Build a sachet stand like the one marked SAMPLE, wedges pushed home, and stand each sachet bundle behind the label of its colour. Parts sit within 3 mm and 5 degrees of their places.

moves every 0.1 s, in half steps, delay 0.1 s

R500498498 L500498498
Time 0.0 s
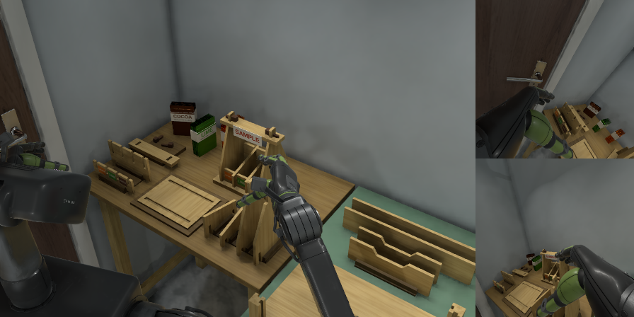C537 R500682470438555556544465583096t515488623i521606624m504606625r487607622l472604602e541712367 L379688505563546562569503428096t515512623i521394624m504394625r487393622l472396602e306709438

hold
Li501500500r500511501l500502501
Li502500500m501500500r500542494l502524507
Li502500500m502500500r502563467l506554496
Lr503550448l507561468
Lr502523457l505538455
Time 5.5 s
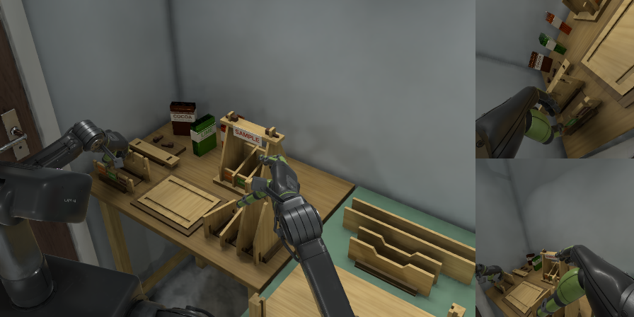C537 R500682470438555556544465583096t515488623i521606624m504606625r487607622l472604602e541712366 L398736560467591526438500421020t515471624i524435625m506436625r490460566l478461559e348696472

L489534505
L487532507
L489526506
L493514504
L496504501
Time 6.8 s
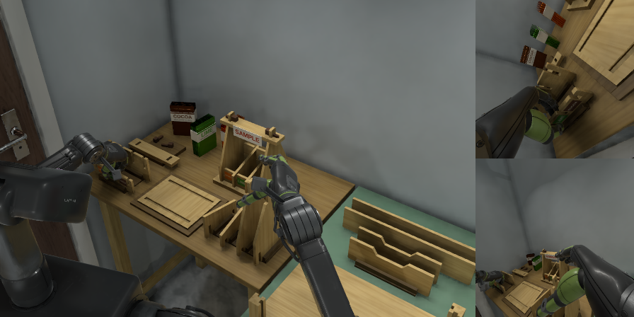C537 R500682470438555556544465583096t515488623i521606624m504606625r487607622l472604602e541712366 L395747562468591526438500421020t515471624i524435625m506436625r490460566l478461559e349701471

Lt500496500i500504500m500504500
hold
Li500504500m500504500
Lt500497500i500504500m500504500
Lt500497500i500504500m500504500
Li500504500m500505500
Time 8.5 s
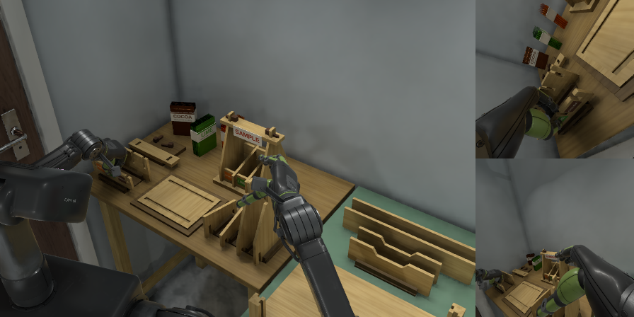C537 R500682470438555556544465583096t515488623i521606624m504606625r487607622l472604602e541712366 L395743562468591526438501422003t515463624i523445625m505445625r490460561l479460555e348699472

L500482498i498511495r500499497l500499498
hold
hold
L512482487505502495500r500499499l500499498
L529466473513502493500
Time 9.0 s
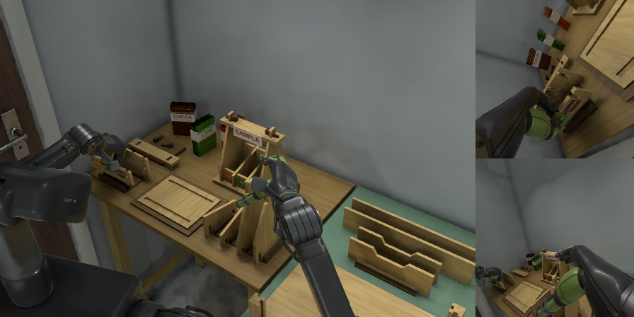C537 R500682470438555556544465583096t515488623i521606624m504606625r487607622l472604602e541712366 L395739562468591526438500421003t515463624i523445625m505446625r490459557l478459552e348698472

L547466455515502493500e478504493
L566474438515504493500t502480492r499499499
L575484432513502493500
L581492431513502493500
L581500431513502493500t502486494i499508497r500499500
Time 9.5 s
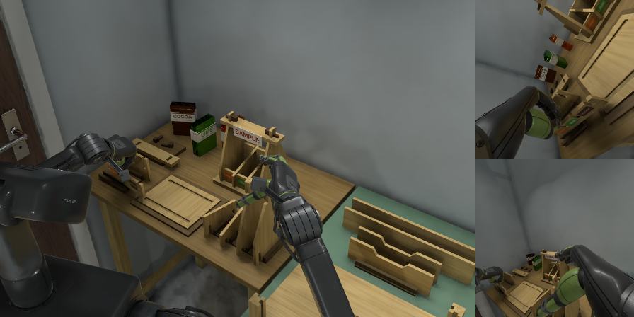C537 R500682470438555556544465583096t515488623i521606624m504606625r487607622l472604602e541712366 L410732549475589538437515424000t515456621i522448624m505451623r490458556l478458551e344700470

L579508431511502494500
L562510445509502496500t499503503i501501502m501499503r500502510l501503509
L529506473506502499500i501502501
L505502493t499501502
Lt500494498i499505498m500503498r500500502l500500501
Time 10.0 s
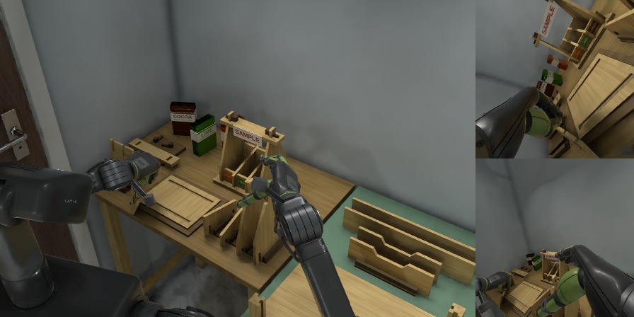C537 R500682470438555556544465583096t515488623i521606624m504606625r487607622l472604602e541712367 L427734535480586547437525427000t515458624i524448626m506450625r490460564l479461558e350707469

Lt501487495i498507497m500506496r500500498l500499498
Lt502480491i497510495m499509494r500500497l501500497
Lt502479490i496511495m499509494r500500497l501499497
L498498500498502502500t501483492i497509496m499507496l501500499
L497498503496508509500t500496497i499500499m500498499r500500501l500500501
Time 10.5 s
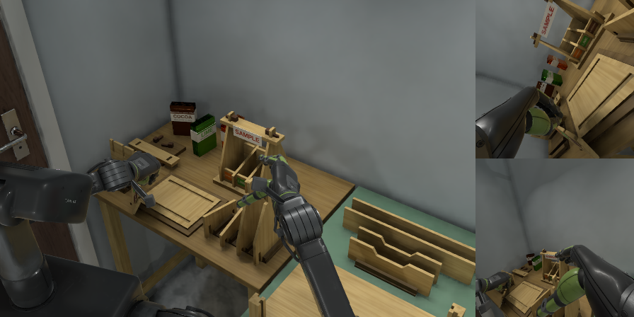C537 R500682470438555556544465583096t515488623i521606624m504606625r487607622l472604602e541712367 L427734535480586546436524427000t516455623i524450625m506452624r490460563l479461557e350707469

L495500505493514516500t499510501i502488502m500488501r500500502
L493502508490518521500t499515501i501490500m500485501l500500502
L492504510487522525500i501489500r500500502l500500502
L494504510485524526500t500508501i499495499r500500502
L494502510485522524500
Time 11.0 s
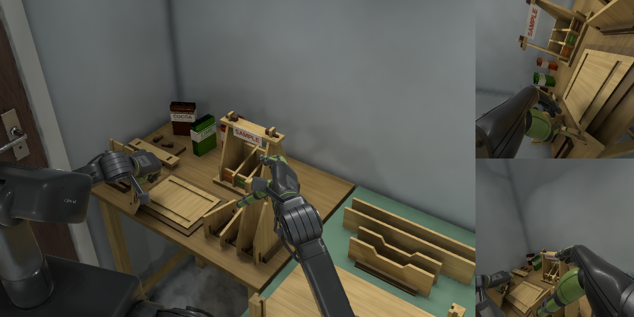C537 R500682470438555556544465583096t515488623i521606624m504606625r487607622l472604602e541712367 L426735537472586543424508435014t515468624i525439626m506437625r490460565l479461558e351703471

L494502510485522524500
L492502510483522526500
L492502510483522524500
L494504510483522524500
L493504508481522525500
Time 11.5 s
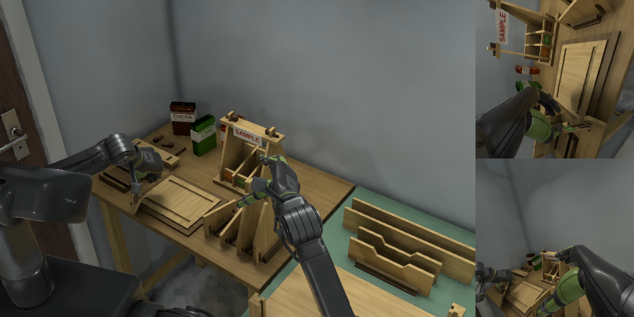C537 R500682470438555556544465583096t515488623i521606624m504606625r487607622l472604602e541712367 L424736540460584538414480454020t515471624i524436625m506436625r490460566l478461559e357696474

L493502508480522523500
L492502510480522523500
L494502510482520520500
L495502505485516516500
L495500503490510510500
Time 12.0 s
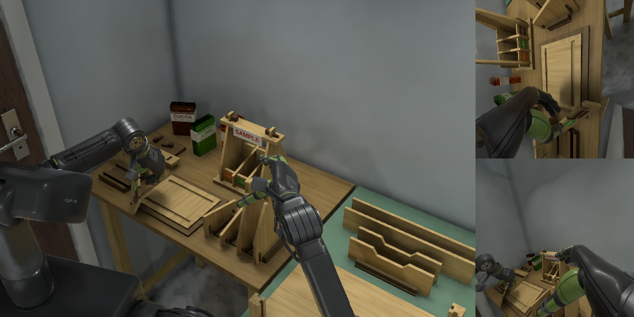C537 R500682470438555556544465583096t515488623i521606624m504606625r487607622l472604602e541712366 L423738543450580533414455478020t515471624i524436625m506436625r490460566l478461559e369690476

hold
hold
L498498500500500500500
hold
hold
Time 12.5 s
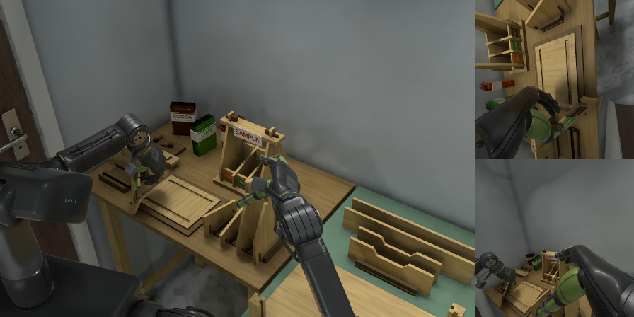C537 R500682470438555556544465583096t515488623i521606624m504606625r487607622l472604602e541712366 L422738543447579531415450484020t515471624i524436625m506436625r490460566l478461559e373689476

hold
L492508502
L487520507500502500500
L482526510498502500500
L482526510
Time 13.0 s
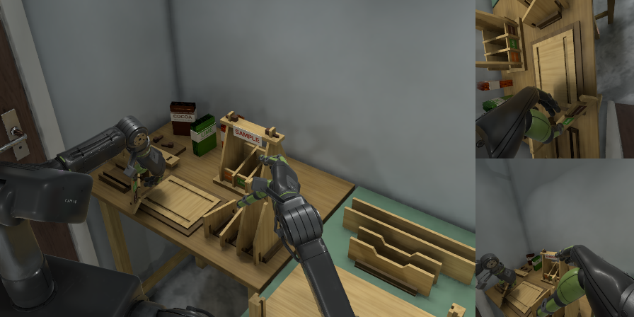C537 R500682470438555556544465583096t515488623i521606624m504606625r487607622l472604602e541712366 L421741545447579532415449485020t515471624i524436625m506436625r490460566l478461559e373690476

L481524508
L483520506
L489510505
L494504501
hold
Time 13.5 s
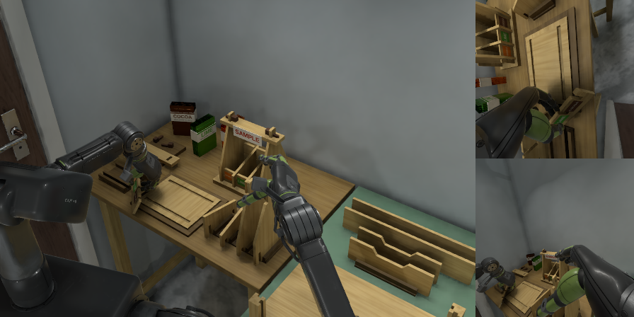C537 R500682470438555556544465583096t515488623i521606624m504606625r487607622l472604602e541712366 L417747547447579531415449485020t515471624i524436625m506436625r490460566l478461559e373692475

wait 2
Lt500494500i500505500m500504500
hold
Li500505500m500505500
Lt500495500i500505500m500505500
Lt500496500i500505500m500505500
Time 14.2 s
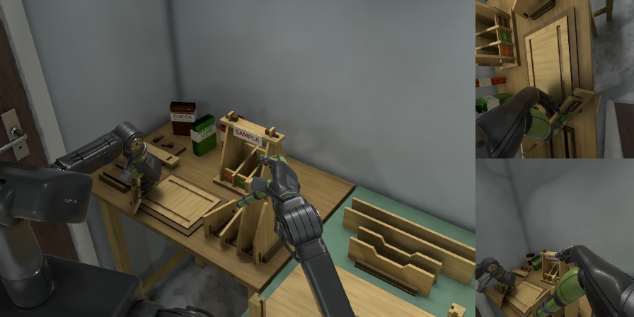C537 R500682470438555556544465583096t515488623i521606624m504606625r487607622l472604602e541712366 L417747547447579531415449485010t515465624i524440625m506440625r490460566l478461559e373692475

Lt500496500i500505500m500505500
Lt500496498i500502499m500501499
Lt501487495i499505497m499504497r500500498l500500499
Lt502479491i498509496m499508495r500500497l501500497
Lt502478491i497511496m499510495
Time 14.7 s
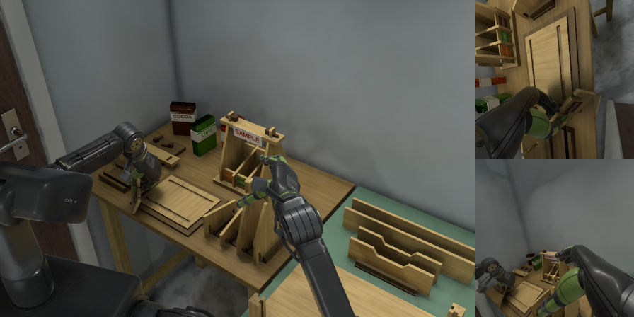C537 R500682470438555556544465583096t515488623i521606624m504606625r487607622l472604602e541712366 L417747547447579531415449485004t515463624i524444625m506443625r490460566l478461559e373692475

Lr500500497l501499497
Lr500500497
Ll500500498
Lr500500497l500500498
L498492498
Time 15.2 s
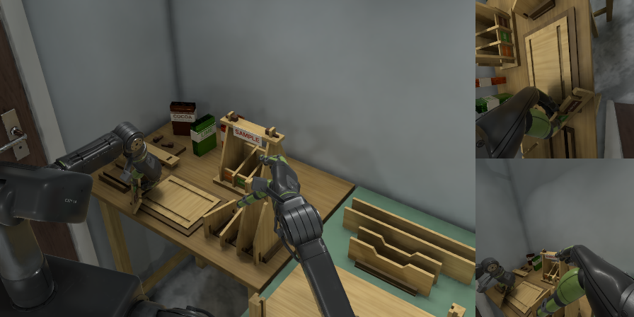C537 R500682470438555556544465583096t515488623i521606624m504606625r487607622l472604602e541712366 L417747547447579531415449485003t515461624i523444625m506444625r490460561l479460555e373692475

L498482498r500499497l500499498
L498474498
L498470498
L498468498r500499498l500499498
L500470498
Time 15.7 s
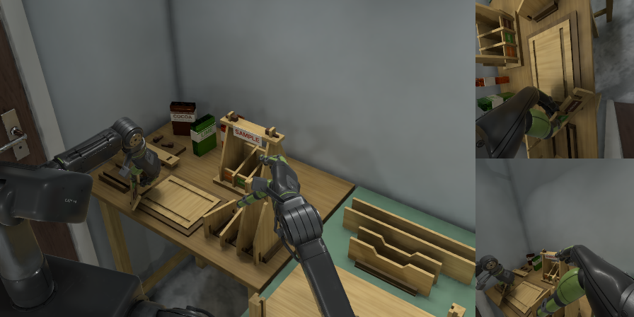C537 R500682470438555556544465583096t515488623i521606624m504606625r487607622l472604602e541712366 L417743547447579531415449485003t515461624i523444625m506444625r490459558l478459552e372690476

L500472498
L498470498r500498499
L498470498
L497470497
L497472497
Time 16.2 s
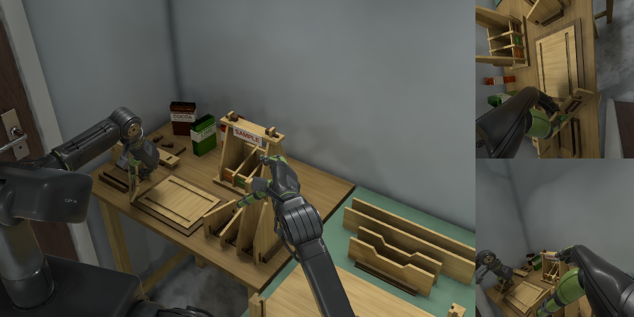C537 R500682470438555556544465583096t515488623i521606624m504606625r487607622l472604602e541712366 L417735547447579531415449485003t515461624i523444625m506444625r490457556l478458551e372687476

L498472498
L500478498e502482502
L500488498
hold
hold
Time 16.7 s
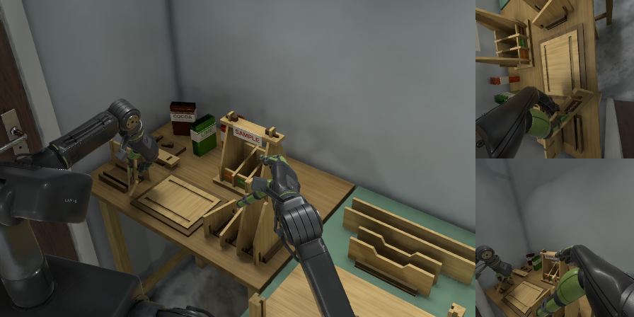C537 R500682470438555556544465583096t515488623i521606624m504606625r487607622l472604602e541712366 L417729547447579531415449485003t515461624i523444625m506444625r490457556l478458551e371683477

L498498498500500498500
hold
hold
hold
hold
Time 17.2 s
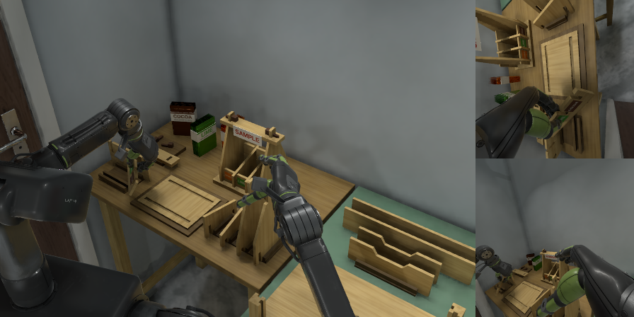C537 R500682470438555556544465583096t515488623i521606624m504606625r487607622l472604602e541712366 L417729547448579531415450485003t515461624i523444625m506444625r490457556l478458551e371683477

L496498499
hold
hold
hold
L497498497505496495500
L499498494512490489500
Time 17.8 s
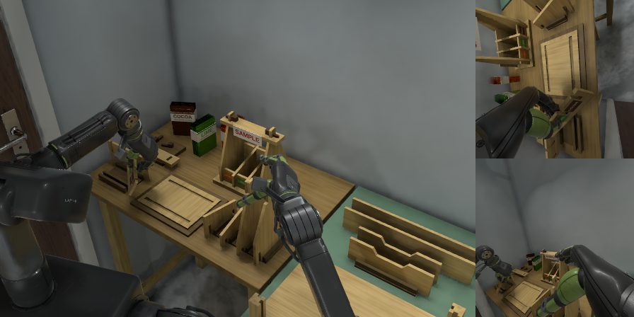C537 R500682470438555556544465583096t515488623i521606624m504606625r487607622l472604602e541712366 L417729547448580531415450485003t515461624i523444625m506444625r490457556l478458551e371683477

L502500489517486484500
L509504484520484479500
L516506478521482477500
L521508473521480475500
L526510468521480475500
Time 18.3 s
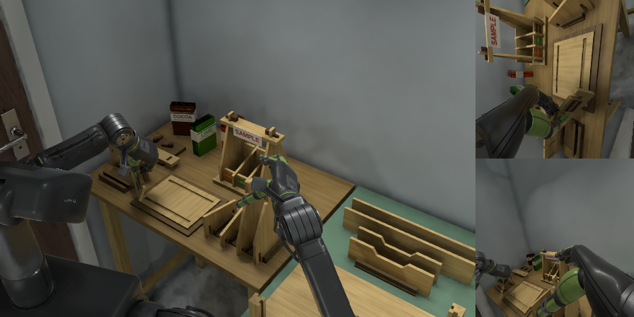C537 R500682470438555556544465583096t515488623i521606624m504606625r487607622l472604602e541712366 L420731543457582538411470465003t515461624i523444625m506444625r490457556l478458551e359689476

L527512465519480475500
L529514463519480475500
L531514462519480473500
L531516462519480473500t502480492i498512495
L529516463517480474500
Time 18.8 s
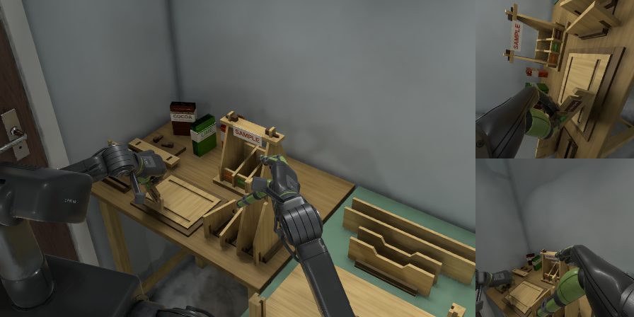C537 R500682470438555556544465583096t515488623i521606624m504606625r487607622l472604602e541712366 L429734534470584546416499445003t515461624i523444625m506444625r490457556l478458551e353699473

L527516465517480474500
L524516470516480472500
L519516473516480472500
L514514479514482472500
L507510486511484477500
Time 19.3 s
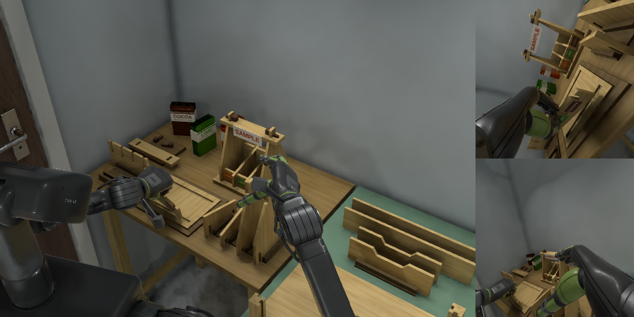C537 R500682470438555556544465583096t515488623i521606624m504606625r487607622l472604602e541712366 L436739526482583553432528433003t514462624i523444625m506444625r490457556l478458551e353711468

L503506493508488482500
hold
L498502498502498498500
hold
hold
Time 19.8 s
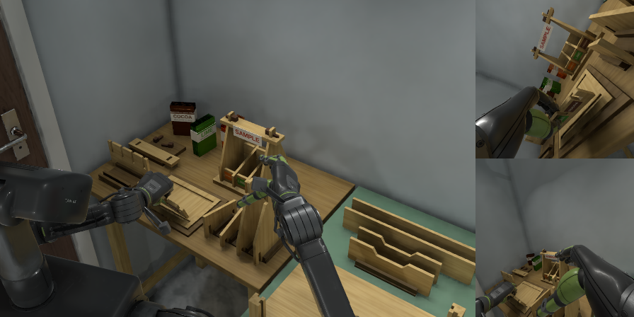C537 R500682470438555556544465583096t515488623i521606624m504606625r487607622l472604602e541712367 L437740525487582556441539429003t514462624i523444625m506444625r490457556l478458551e354717464

hold
L498504498502498498500
L500512498503496495500
L500510498
L498504498
L498504498
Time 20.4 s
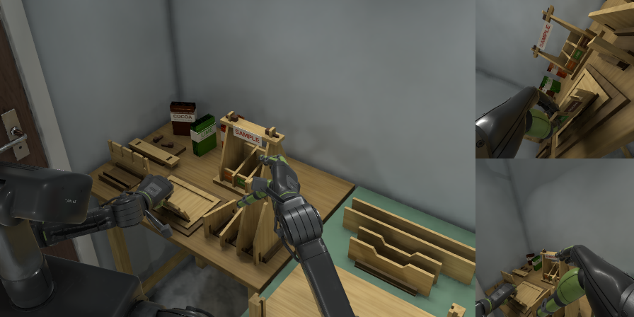C537 R500682470438555556544465583096t515488623i521606624m504606625r487607622l472604602e541712367 L437743525487581557443540429003t514462624i523444625m506444625r490457556l478458551e354719463

L498508498
L497506495
L494502493
L498500492
L503500493
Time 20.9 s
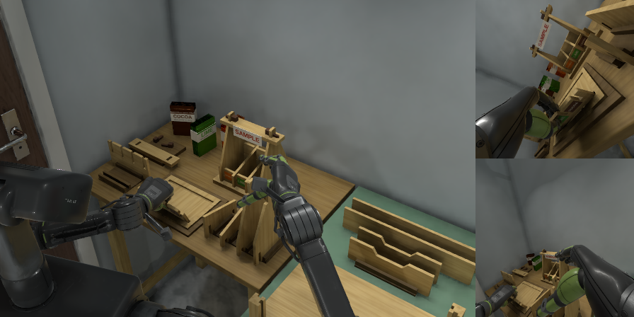C537 R500682470438555556544465583096t515488623i521606624m504606625r487607622l472604602e541712367 L437744524487581557443541429003t514462624i523444625m506444625r490457556l478458551e354720463

L505502497499500496500
L502502502497500497500
L498502500497500497500
L495500497497500497500
L495502495497500497500
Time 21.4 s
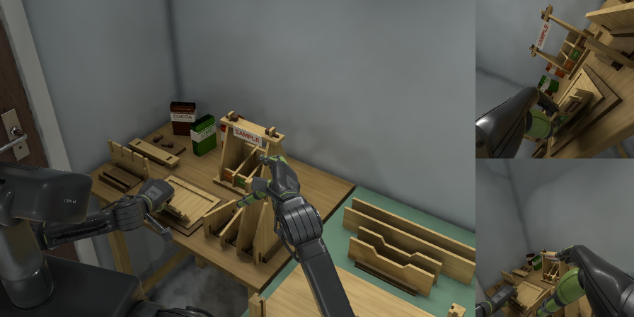C537 R500682470438555556544465583096t515488623i521606624m504606625r487607622l472604602e541712367 L438745524489582556444541428003t514462624i523444625m506444625r490457556l478458551e354720462

L495502495e492496502
L495502497496500501500
L498500502493500504500
L504500507486500509500
L506498511479500515500
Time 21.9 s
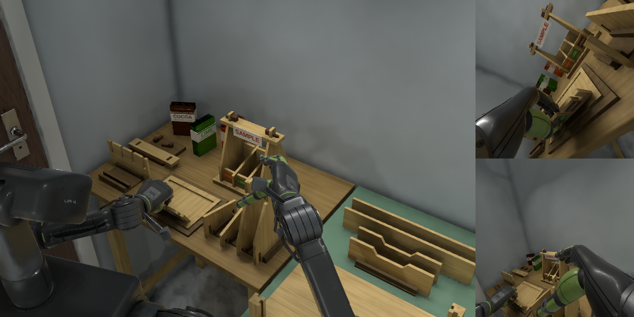C537 R500682470438555556544465583096t515488623i521606624m504606625r487607622l472604602e541712367 L437746524489584553444538427003t515462624i523444625m506444624r490457556l478458551e354719463

L507498515475500518500
L507500515474500520500
L505500513474500520500
L505500511477500517500
L501500506486500511500
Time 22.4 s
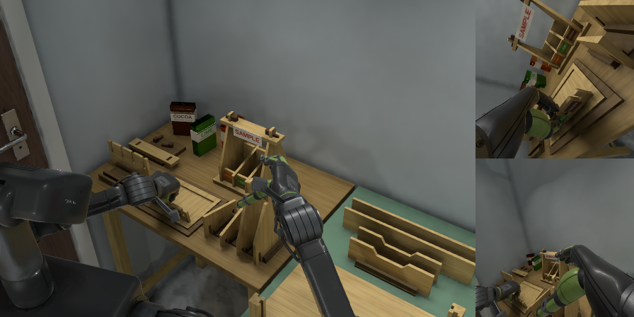C537 R500682470438555556544465583096t515488623i521606624m504606625r487607622l472604602e541712367 L439746526475591533439512422002t514462624i523444625m506444624r490457556l478458551e364712468

L498500502
hold
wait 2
Lt502485494i499509496m500506497
Lt501495498i500503499m500502499
Lt500501500i500499500m500499500
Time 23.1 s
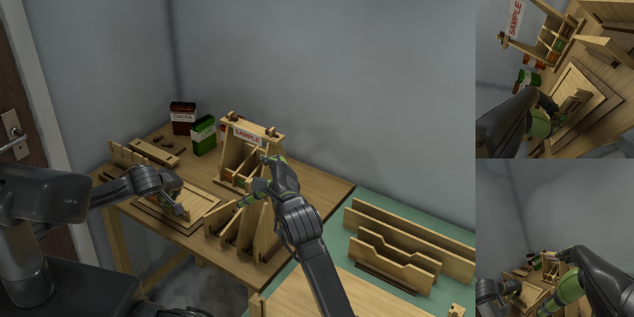C537 R500682470438555556544465583096t515488623i521606624m504606625r487607622l472604602e541712367 L440746527470591528439504421003t514462624i524444625m506444625r490457556l478458551e367710470

Lt500503500i500497500m500497500
Lt500504500i500495500m500496500
hold
L498498498t500503500r500501502l500501501
Lm500499500r500502504l500501503
Li500499500m500499500r500504505l501502506
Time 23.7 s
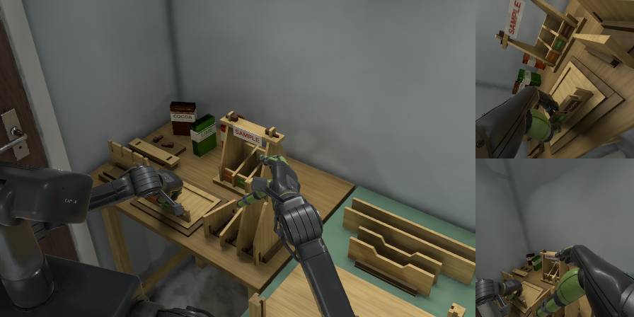C537 R500682470438555556544465583096t515488623i521606624m504606625r487607622l472604602e541712367 L440746527470591528439504421013t514467624i524439625m506439625r490457556l478459551e367710469

Lt501501500r500502506l500500504
L498494498l500500502
L498474498r500499503l500500502
L498452498r500500502
L498442500r500500502e501468514
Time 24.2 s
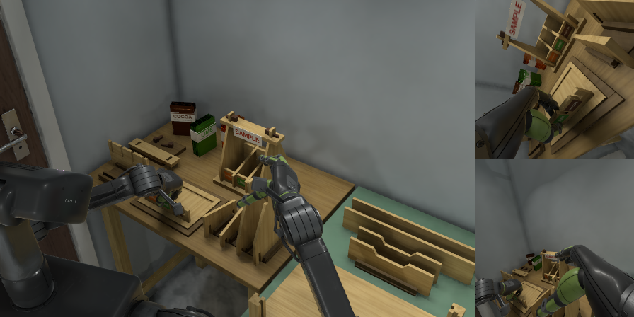C537 R500682470438555556544465583096t515488623i521606624m504606625r487607622l472604602e541712367 L440744527470591528439504421015t515468624i524438625m506438625r490460563l478460556e367709470

L498444500r500500502l500500502e503468514
L498462498
hold
Ll501501501
L496496501
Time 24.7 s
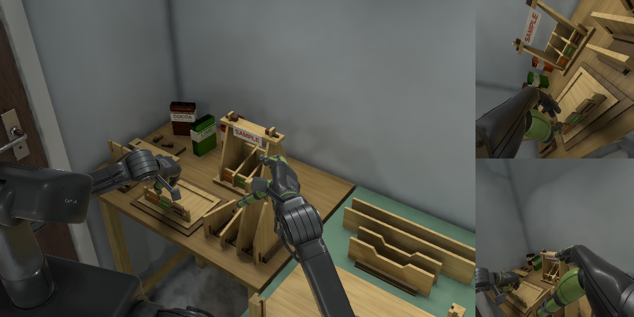C537 R500682470438555556544465583096t515488623i521606624m504606625r487607622l472604602e541712367 L440734527470591528438504421015t515468624i524438625m506438625r490460566l478460559e367704472

hold
hold
hold
R498490498e500492500 L498492498e502494500
R498478498e500480500 L498480498e502482500
R498464498e500468500 L500464498e502466500
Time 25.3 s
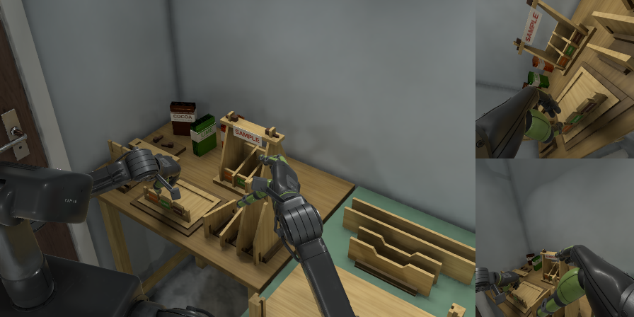C537 R500681470438555556544465583096t515488623i521606624m504606625r487607622l472604602e541711367 L439733527470591528439504421015t515468624i524438625m506438625r490460566l479461560e367703472

R498454498e500458502 L498454498e502458502
R498444498e503452505 L498444498e502452502
R498446498e503452505 L498446498e502454502
R496454499e500458502 L498454498e502458502
R496458499e500460500 L498458498e502460500
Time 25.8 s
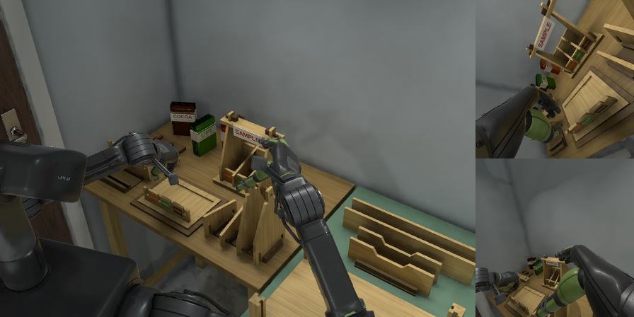C537 R500669470438555556544465583096t515488623i521606624m504606625r487607622l472604602e542700367 L439721527470591528439504421015t515468624i524438625m506438625r490460566l479461560e367692472

R498458498e500460500 L498458498e502460500
R498460498e498462498 L498462498e502462500
R498458498e498460500 L498460498e502458500
R497454497e500458500 L498456498e502456500
R497454497e500458502 L498454498e502456502
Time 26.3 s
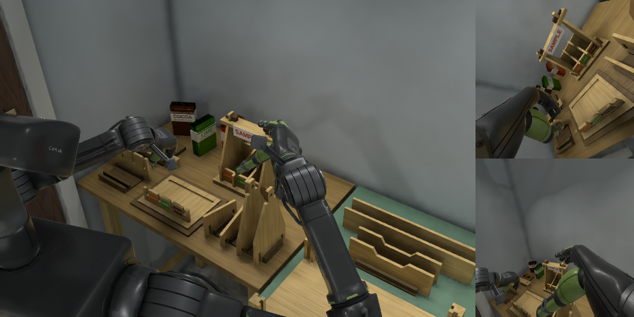C537 R500658470438555556544465583096t515488623i521606624m504606625r487607622l472604602e542689367 L440710527470591528439504421015t515468624i524438625m506438625r490460566l479461560e367681472

R496460499e500462500 L498458498e502462500
R496462499e498462500 L496460499e502462500
R498466498e497464497 L498468498e502462498
R498476498e497474497 L498478498e502472498
hold
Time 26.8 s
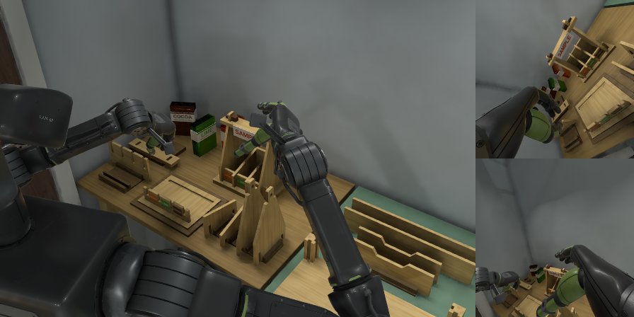C537 R500648470438555556544465583096t515488623i521606624m504606625r487607622l472604602e542678367 L440700527470591528439504421015t515468624i524438625m506438625r490460566l479461560e367670472

hold
hold
hold
hold
L483496479
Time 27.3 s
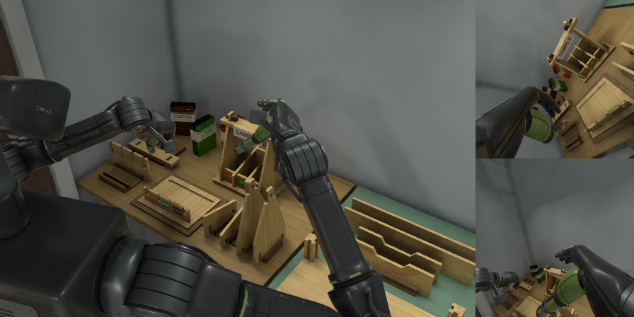C537 R500647470438555556544465583096t515488623i521606624m504606625r487607622l472604602e541677366 L440699527470591528439504421015t515468624i524438625m506438625r490460566l479461560e367669472

L466498458
L447500436
L438500422
L443498429
L457498444
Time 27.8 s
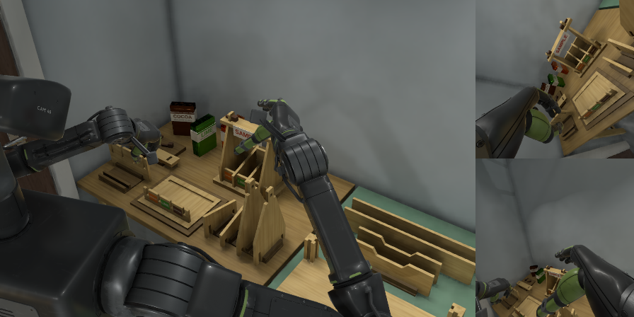C537 R500647470438555556544465583096t515488623i521606624m504606625r487607622l472604602e541677366 L430699515470591529439505421015t515468624i524438625m506438625r490460566l479461560e355673470

L477500468
L491500488
hold
L498496498498500500500
hold
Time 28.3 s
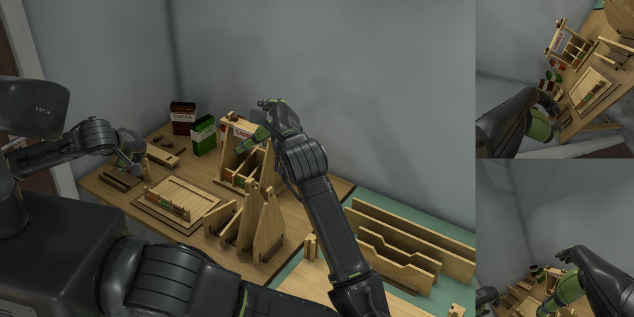C537 R500647470438555556544465583096t515488623i521606624m504606625r487607622l472604602e541677366 L424699507470591528439504421015t515468624i524438625m506438625r490460566l479461560e350675468

L498498498
hold
B499500493
B498500481
B497501467
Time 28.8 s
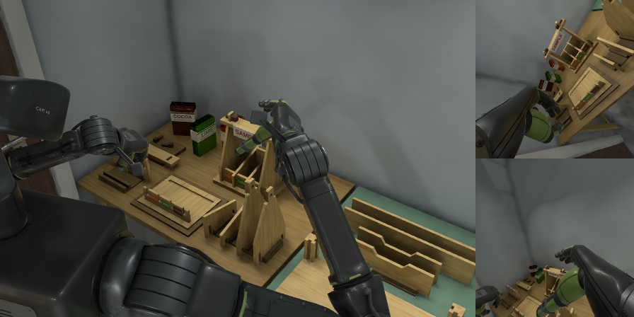C537 R501647469439555557545465582096t515488623i521606624m504606625r487607622l472604602e541677365 L426699507470591528437504422015t515468624i524438625m506438625r490460566l479461560e350674468

B496501455
B495501444
B494501436
B493501430
B493501426
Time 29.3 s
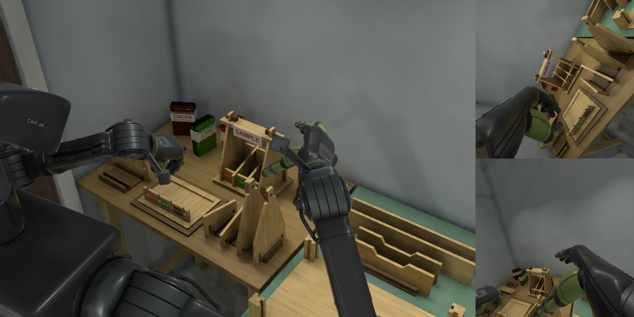C537 R517647448451555568561465572096t515488623i521606624m504606625r487607622l472604602e537677341 L451699500476591533423504436015t515468624i524438625m506438625r490460566l479461560e367674476

B493501424
B493502426
B493502430
B494501437
B495501446
